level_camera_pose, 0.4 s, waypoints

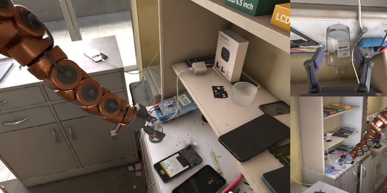R 1 521 485, 66 72 21, -31 0 95, 70. Camera 1266, -5 61 79, 100 8 0
R500630371566572521469500595070

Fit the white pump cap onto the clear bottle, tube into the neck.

R499621371557581516472501596070
